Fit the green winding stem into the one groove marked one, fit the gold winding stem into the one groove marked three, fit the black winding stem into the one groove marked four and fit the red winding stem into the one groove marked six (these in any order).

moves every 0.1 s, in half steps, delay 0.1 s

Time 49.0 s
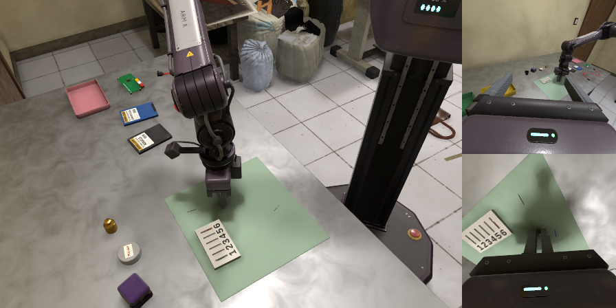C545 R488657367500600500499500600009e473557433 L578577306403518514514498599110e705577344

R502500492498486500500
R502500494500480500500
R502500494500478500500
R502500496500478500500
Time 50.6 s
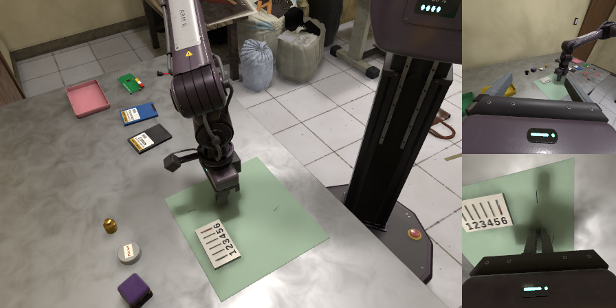C545 R487657369500600500452500587009e473556434 L578577305403518514514498599110e705577344

R492500514500464500500
R492500514500468500503
R490500514500476500507
R488500514502488500500
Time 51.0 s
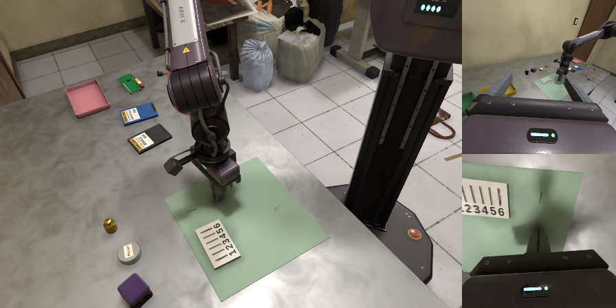C545 R485657371500600500434500575002e473555437 L578577305403518514514498599110e705577344

R488500514
R488500516500500502500
R490500516
R488500516
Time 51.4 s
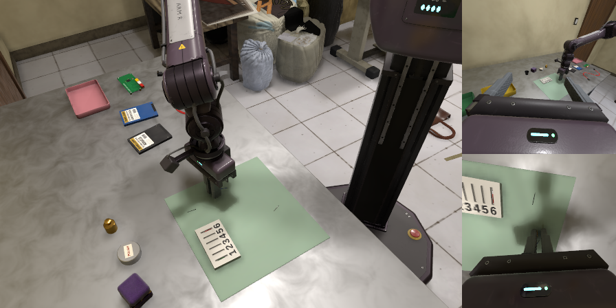C545 R482657374500600500433499575009e473555440 L578577305403518514514498599110e705577344

R488500516500498500500
R488500516500490500500
R490500512500478500500
R490500510500470500500
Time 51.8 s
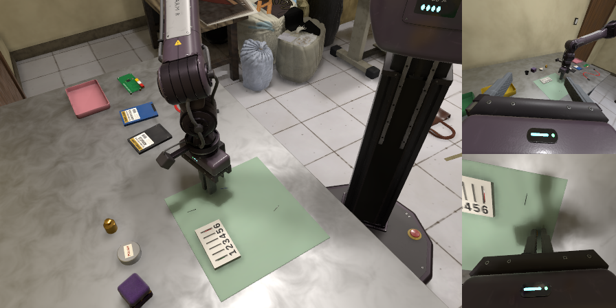C545 R480657377500600500427500569009e473554442 L578577305403518514514498599110e705577344

R490500510500466500500
R488500510500464500500
R488500510500462500500
R488500508500462500500
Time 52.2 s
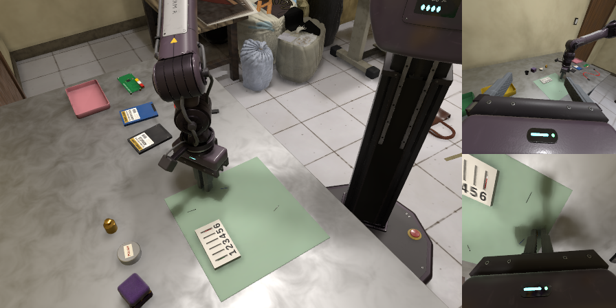C545 R477657378500600500411500546008e473553444 L578577305403518514514498599110e705577344

R488500506500464500500
R488500502500464502500
R490500502500462502500
R488500502500462500500
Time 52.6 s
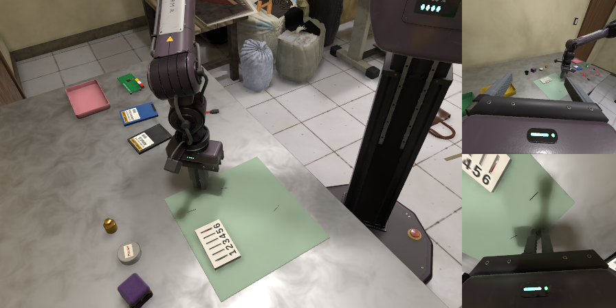C545 R474657379500600500401500515009e473553445 L578577305403518514514498599110e705577344

R486500502500464500500
R486500502500464500500
R486500502500464500500
R488500500500464502500e498498490
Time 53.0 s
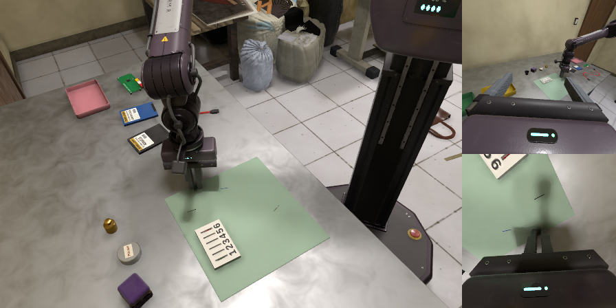C545 R471657379500600500400500491008e473553445 L578577305403518514514498599110e705577344

R488500496500462502500e498498488
R488500494500462500500e496496486
R488500496500464500500e498500486
R488500496500468500500
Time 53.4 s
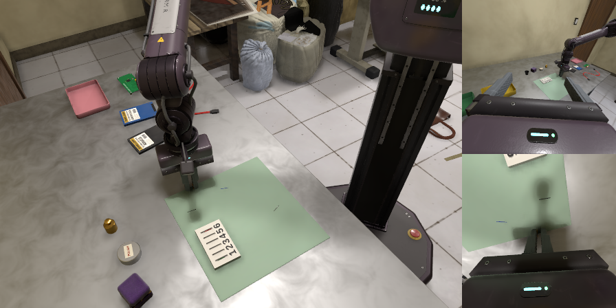C545 R469657378500600500407500463008e473552443 L578577305403518514514498599110e705577344

R494502496500472500500
R494500496498484500500
R494500494498494500500
hold
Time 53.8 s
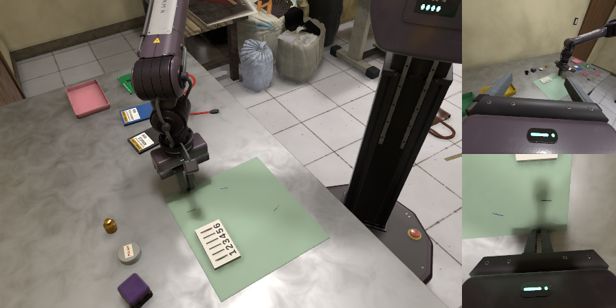C545 R467657377500600500413500450008e473552442 L578577305403518514514498599110e705577344

R500500500
R500500510
R498498518
R498498520
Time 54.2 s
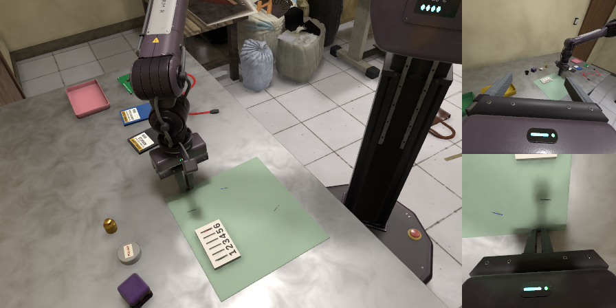C545 R466657379500600500413500450008e473552444 L578577305403518514514498599110e705577344

R496500514
R498500508
R502500502
hold
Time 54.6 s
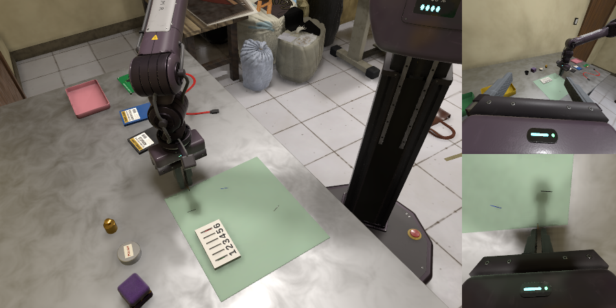C545 R466657381500600500413500450008e473552445 L578577305403518514514498599110e705577344

R502500498
R504500498
R504498498
hold
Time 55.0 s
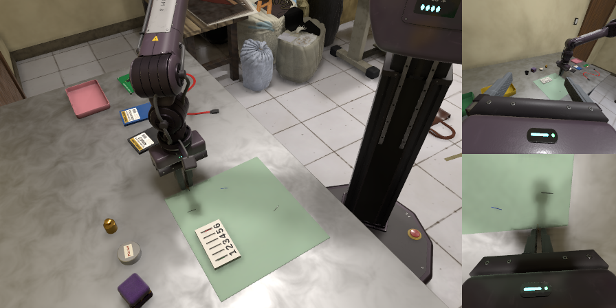C545 R466657380500600500413500451008e473552445 L578577305403518514514498599110e705577344

hold
R502498500500500500497
hold
hold
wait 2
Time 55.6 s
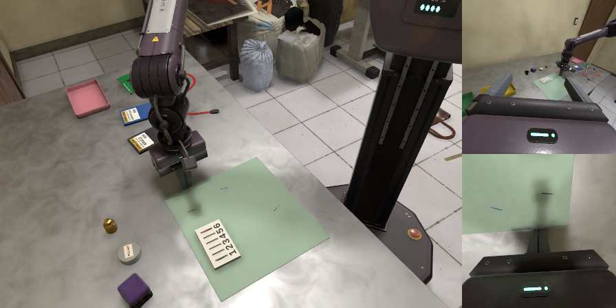C545 R466657380500600500413500451001e473552444 L578577305403518514514498599110e705577344

hold
R502498500500500500497
hold
hold
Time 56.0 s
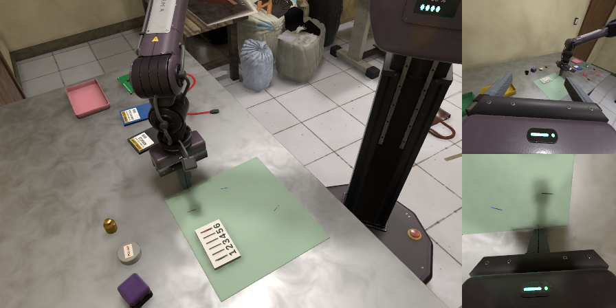C545 R466657380500600500413500450000e473552444 L578577305403518514514498599110e705577344

R502494500
R502490500
R504482498
R506476494
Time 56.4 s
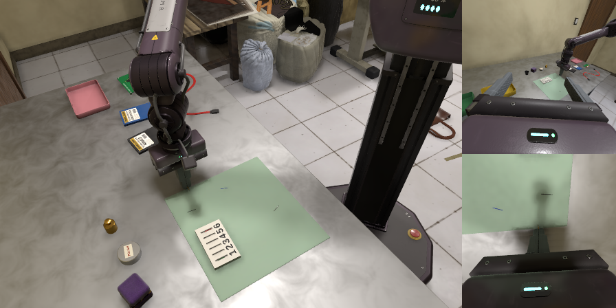C545 R466655379500600500413500450000e473552445 L578577305403518514514498599110e705577344

R514476480
R521480468
R521486468
R517492476
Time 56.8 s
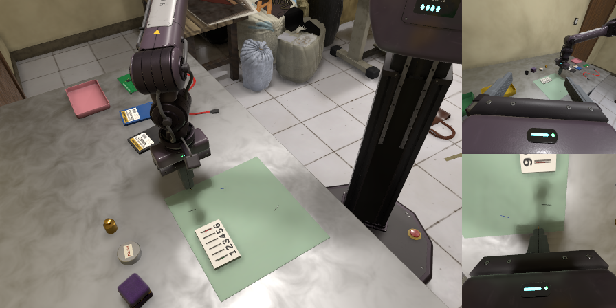C545 R470651373500600500413500450000e473552441 L578577305403518514514498599110e705577344

R508496488
R504498498
R502498502
hold
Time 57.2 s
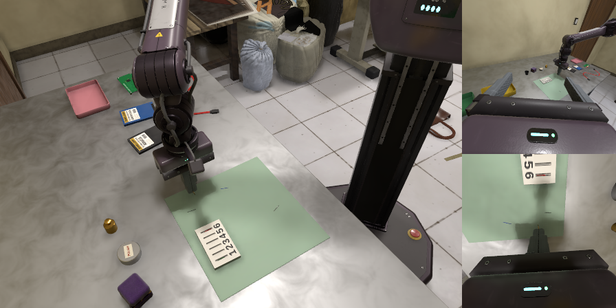C545 R471651372500600500413500451000e472552440 L578577305403518514514498599110e705577344

hold
R504494496496508504500
R506490492492516508500
R508488488488522510500
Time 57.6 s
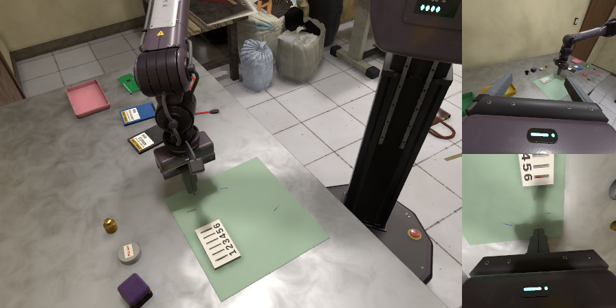C545 R471649370496600496409495458000e473552441 L578577305403518514514498599110e705577344

R512490484484526512500
R512494482484528510500
R510494480484530508500
R511494478484532508500
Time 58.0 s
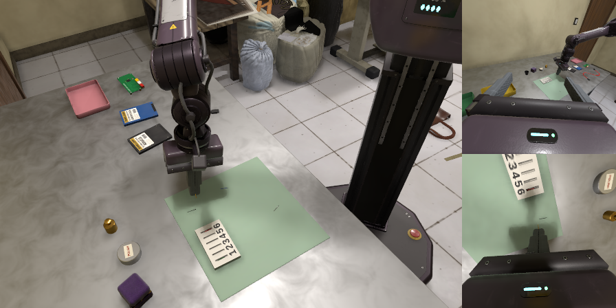C545 R474648366487598486403484480000e473552444 L578577305403518514514498599110e705577344

R512496480484532506500
R514496480484530504500
R512496480486532502500
R513498478486532500500
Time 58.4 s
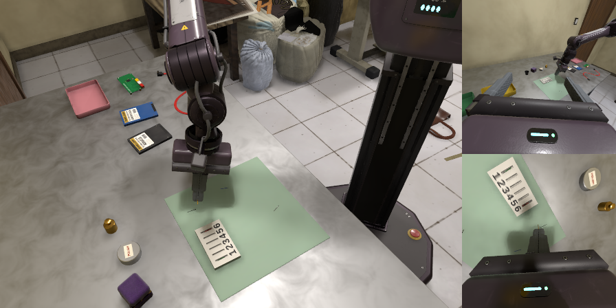C545 R476648361480596479402482507000e473552443 L578577305403518514514498599110e705577344

R513498476488532498500
R515498478490532496500
R513498478490534494500
R513498478492534492500e497502470
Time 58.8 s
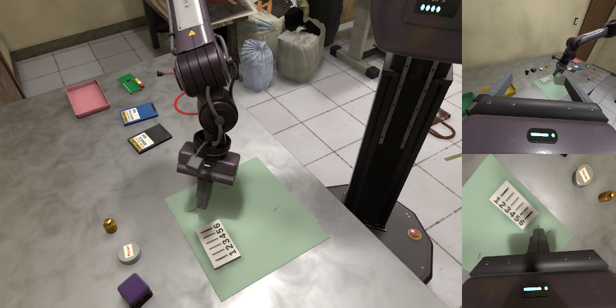C545 R478648356479595477406486530000e473554439 L578577305403518514514498599110e705577344

R513498478494532490500
R515498478496532490500
R514500480498534488500
R513500478500534486500
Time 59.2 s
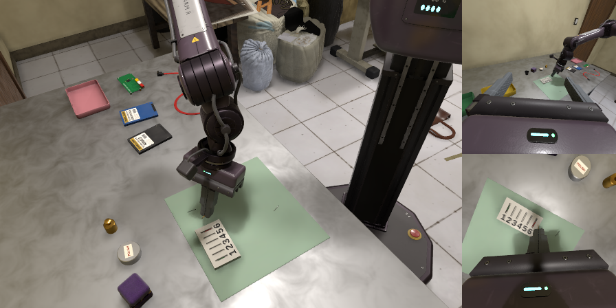C545 R481648351482596480417496556000e472555432 L578577305403518514514498599110e705577344

R512502480502532486500
R512502480504530486500
R512502480506530486500
R512502480508530486500
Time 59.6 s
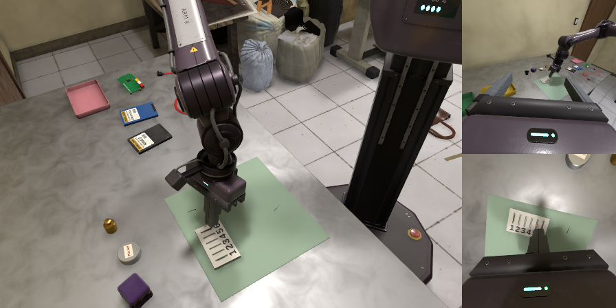C545 R484649346488598487433502574000e473557424 L578577305403518514514498599110e705577345

R510504480510530486500
R510506482512530484500
R510508484512528484500
R508510488510520490500
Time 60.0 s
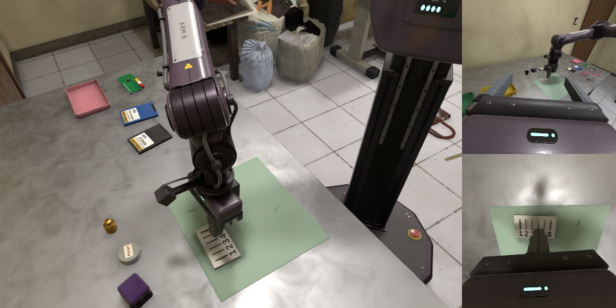C545 R486650342497600497449502586000e475559413 L578577305403518514514498599110e705577345

R506512494508512494500
R504508498504506496500
hold
hold
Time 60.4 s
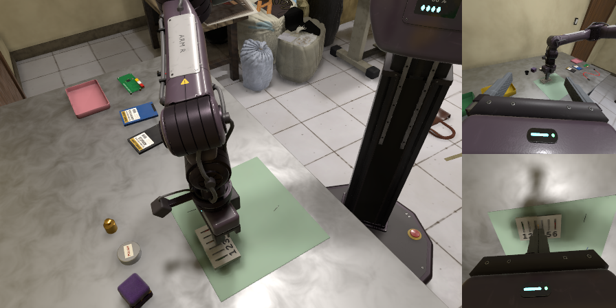C545 R486652341500600500454500589000e476560410 L578577305403518514514498599110e705576345

hold
R500498502
hold
R500498504
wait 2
R500498502
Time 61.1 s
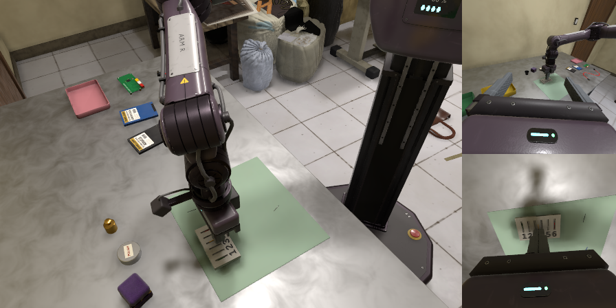C545 R486652341500600500454500589000e476560410 L578577305403518514514498599110e705577345

hold
R502500498
R504506494
R506508494
R504508496
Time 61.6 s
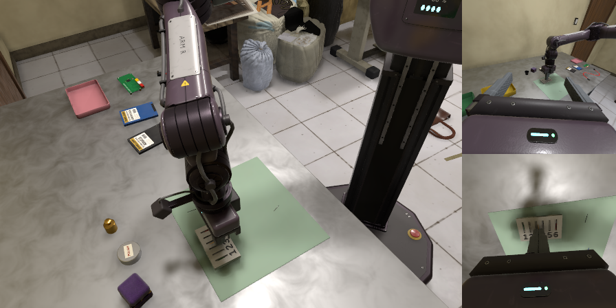C545 R487653340500600500454500589000e477561409 L578577305403518514514498599110e705577345

R502506498
R502504500
hold
hold
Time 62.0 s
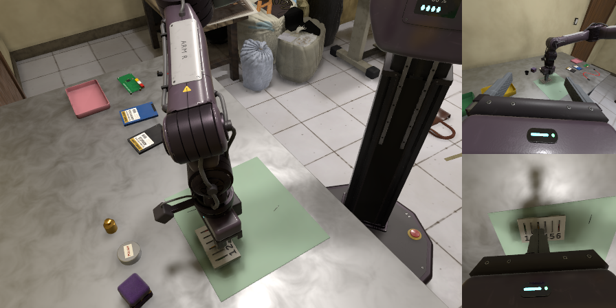C545 R487654339500600500454500589000e477561408 L578577305403518514514498599110e705577345

R500498502
hold
hold
R500498502500500500510
R500498502500500500509
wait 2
R502500502
hold
